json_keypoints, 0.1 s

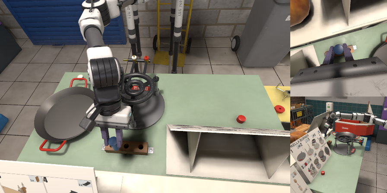R 962 -128 153, 38 -5 -92, -11 -99 1, 28. Base. Camera 1148 4 616, -61 -7 -79, -3 100 -7
{"arm": {"points": [916.2, -122.2, 263.4, 964.8, -104.3, 152.5, 959.6, -152.4, 153.0]}, "base": [0.0, 0.0, 0.000]}

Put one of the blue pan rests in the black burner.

{"arm": {"points": [893.5, -116.7, 310.9, 941.3, -103.0, 199.9, 937.0, -142.4, 200.3]}, "base": [0.0, 0.1, 0.000]}
